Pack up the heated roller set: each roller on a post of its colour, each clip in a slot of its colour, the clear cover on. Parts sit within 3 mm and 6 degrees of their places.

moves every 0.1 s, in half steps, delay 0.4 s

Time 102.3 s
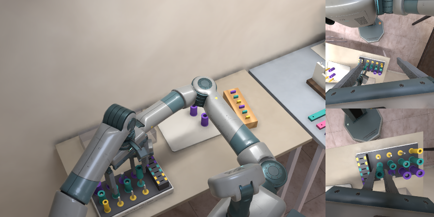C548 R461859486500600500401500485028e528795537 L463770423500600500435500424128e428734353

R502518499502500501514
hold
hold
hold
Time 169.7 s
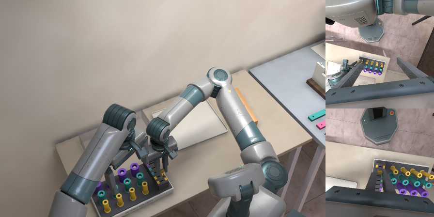C548 R484854482500600500411500454018e543788543 L463770423500600500435500424128e428734353

hold
hold
hold
hold
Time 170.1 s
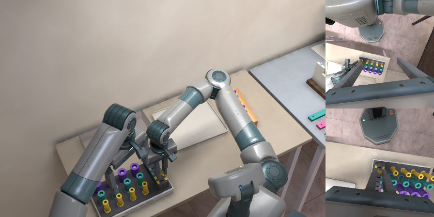C548 R484856482500600500411500454018e542790543 L463770424500600500435500424128e428734353

R504500499
hold
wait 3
R501502498
R501506496
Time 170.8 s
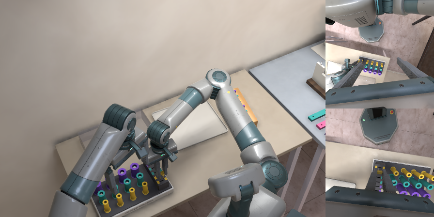C548 R484856482500600500411500454018e543790543 L463770424500600500435500424128e428734353

R501512496
R503516497
R502514499
hold
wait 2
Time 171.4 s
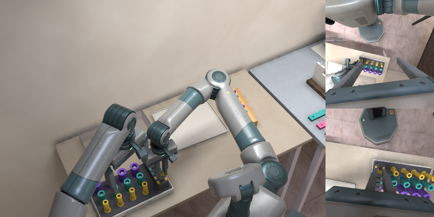C548 R484858482500600500411500454018e542791543 L463770424500600500435500424128e428734353

hold
R502518499
R502536499
R502548499
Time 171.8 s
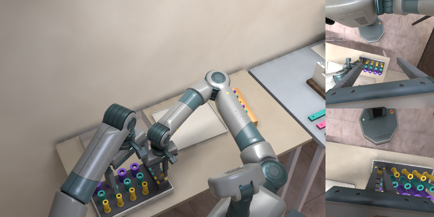C548 R484859482500600500411500454018e542792543 L463770424500600500435500424128e428734353

R501542498
R502528499e498514501
R502514499500500500510
hold
R501500498
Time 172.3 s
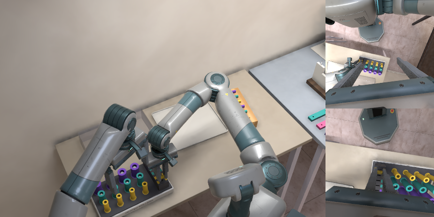C548 R484864482500600500411500454018e542795544 L463770424500600500435500424128e428734353

hold
hold
hold
R502466499
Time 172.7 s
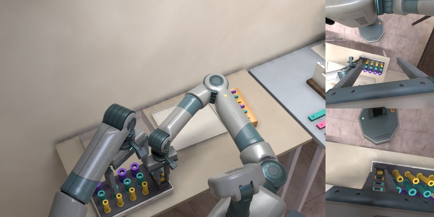C548 R484868482500600500411500454028e541797544 L463770424500600500435500424128e428734353

R507436504
R528424526
R557438552500502500500
R581464577500504500500e621492534
R595484589500506500510e640508535
R597496594500506500500e646516528
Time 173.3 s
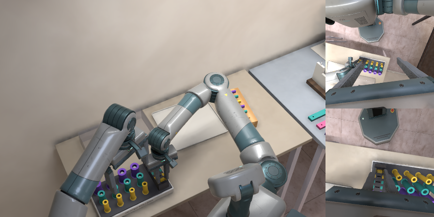C548 R484862482500600500411500454028e544792544 L463770424500600500435500424128e428734353

R597502594501506498500e644522519
R597504594501506498500
R597506594501506498500
R599506594
